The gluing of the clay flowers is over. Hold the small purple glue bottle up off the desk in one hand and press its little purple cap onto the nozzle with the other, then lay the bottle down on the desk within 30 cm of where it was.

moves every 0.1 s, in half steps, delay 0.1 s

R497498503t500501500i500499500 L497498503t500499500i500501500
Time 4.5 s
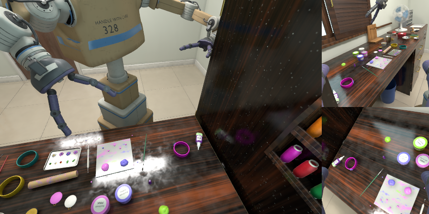C543 R455567319562573471429537440126t500426646i500574647e358507340 L544573429433507426426505567126t500575646i500426647e547547520

R503500503497498503500t500512500i500488500 L487500494503494497500t500488500i500512500
R509504502495498506500 L468504482506484492500i500512500
R514508501494498511500t500510499i500489499e540526463 L453508472510474490500t500489500i500511500
R516508500493498512500t500507499i500490499e547516464 L445510466513468487500t500493500i500511500
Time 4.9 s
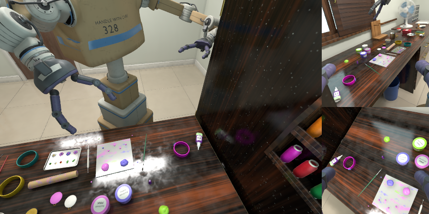C543 R457568319560574470428533439109t500437646i500562647e360509337 L540575425439512421421505561110t500563646i500437647e545550524

R516510500491498511500t500506500i500489500e547484476 L440510460514464486500t500494500i500511500
R521510499490496512500t500506500i500488500e557440490 L433510449514458486500t500495500i500511500
R526514500489494517500t500506500i500488500e573418495 L432508438512452489500t500494500i500511500
R529516503489492517500t500507500i500488500e583432495 L449498420500452503500t500493500i500511500
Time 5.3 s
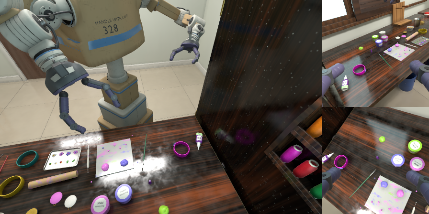C543 R460571318554578467427523436092t500443646i500552647e371505332 L529578416461525411410508542092t500556646i500448647e539559533

R530518501489492514500t500508500i500488500e576454495 L473490403489456517500t500492500i500511500
R528520491488490506500t500508500i500488500 L493490397488456521500t500492500i500504500
R527520483489486501500t500508500i500488500 L506494397494454521500t500492500i500505500
R528518479490484500500t500508500i500490500 L520504408509456515500t500492500
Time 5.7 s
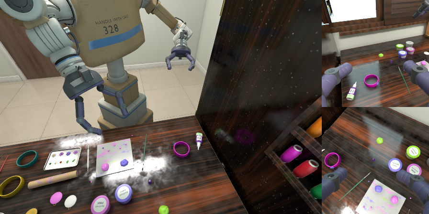C543 R467575317548580463429510430068t500453646i500537647e386494331 L524577396491520403400500510071t500547646i500459647e534573519

R529516477493484499500t500508500i500495500 L531514420522458508500t500493500
R533512481495484503500t500511500i500496500 L538516428530458504500t500494499i500514498
R537510486497484507500t500512500 L540516432533458504500t500497500i500501500
R538506492498484509500t500503500i500493499 L537514438532460502500t500499500e465476384
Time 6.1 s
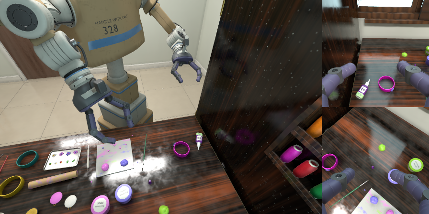C543 R475580312551579465439504421046t500465646i500528647e391497329 L532580375522536409404494474053t500538646i500468646e529576496

R535504492501486508500t500513497i500478493 L531512443529464503500e455474390
R525502494501490506500t500505499i500494499 L521508458523474503500e459476413
R517500498499492504500t500502500i500506501 L514506470517482501500e471474438
R509498502 L507502485508488499500
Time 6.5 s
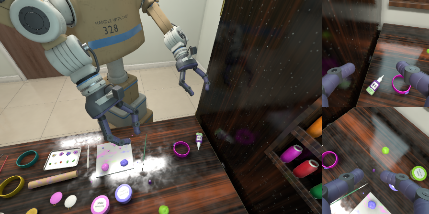C543 R482582309549581470447501415024t500476645i500516644e399495329 L540584364540553425412499452057t500537646i500463647e521571475

L501498498503496500500
Rt500499501
hold
hold
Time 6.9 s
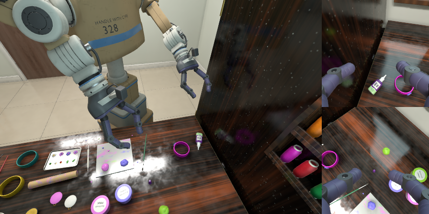C543 R483582309549582470448500415037t500472646i500526646e401495329 L540584363543555428414500449057t500537646i500463647e519569471

hold
hold
R497494503 L498494506
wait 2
R499496504
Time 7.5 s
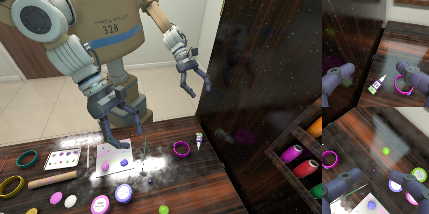C543 R483582309549582470448500415038t500472646i500526646e401495329 L540584363543555428414500449057t500537646i500463647e519569471

hold
R499498504 L499498502
R500506503e509504502 L499506502e501506496
R499518502e511512506 L499518504e501520496
R499528502e511522506 L501530506e500534497
